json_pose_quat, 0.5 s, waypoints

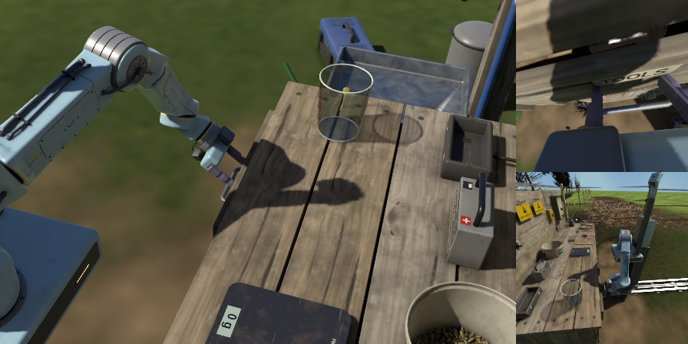R 359 581 784, 81 0 -58, 0 -100 -1, 72. Base. Camera 682 -504 1756, -19 73 -66, 96 29 4
{"arm": {"position": [0.359, 0.581, 0.784], "rotation": [0.002, -0.889, 0.001, -0.458], "gripper": 0.072}, "base": [0.000, 0.000, 0.000]}

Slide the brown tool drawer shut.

{"arm": {"position": [0.397, 0.580, 0.784], "rotation": [0.002, -0.887, 0.002, -0.461]}}
